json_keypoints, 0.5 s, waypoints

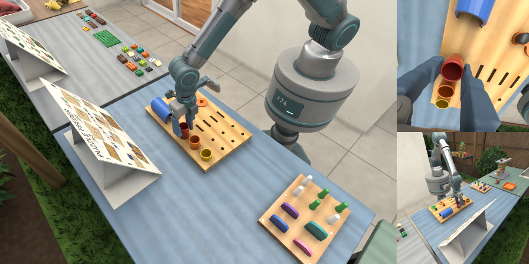R 609 -149 73, -3 1 -100, -100 -1 3, 41. Base. Camera 948 294 729, -42 -47 -78, -76 65 1
{"arm": {"points": [611.9, -150.6, 192.6, 639.1, -148.7, 71.8, 578.1, -149.3, 73.5]}, "base": [0.0, 0.0, 0.000]}

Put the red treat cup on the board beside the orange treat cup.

{"arm": {"points": [611.9, -151.1, 192.2, 646.6, -149.2, 71.2, 570.5, -149.9, 73.3]}, "base": [-0.2, 0.0, 0.000]}
